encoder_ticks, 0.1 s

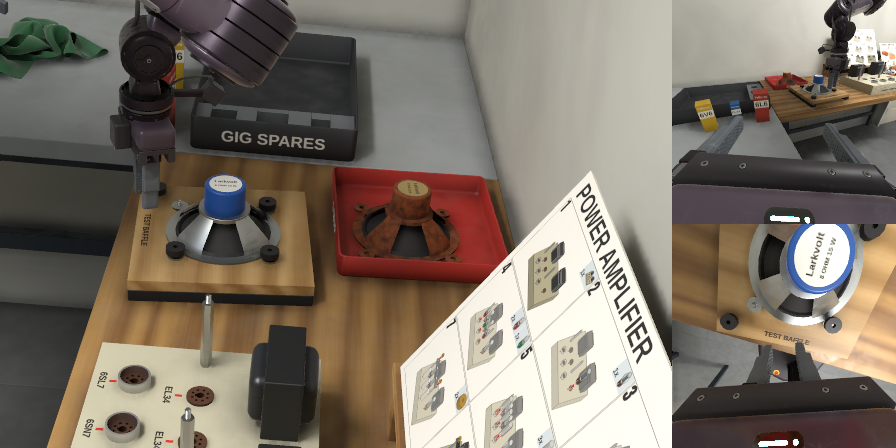R joints 48 37 -83 99 -74 -35 -11, 360 -126 90, -1 0 -100, -41 -91 0, 30. L joints 12 68 -62 66 8 73 -139, 408 350 162, 38 -91 -15, -93 -37 -8, 110. Torso joints 903. Base. Camera -425 -1094 840, 66 53 -53, 67 -73 10
2594,2474,1101,3174,1208,1650,1920,30,2182,2817,1337,2804,2142,2876,463,110,903,0,0,2048

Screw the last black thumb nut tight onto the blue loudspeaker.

2644,2433,1054,3134,1219,1681,1620,30,2182,2818,1338,2805,2142,2875,463,110,903,0,0,2048
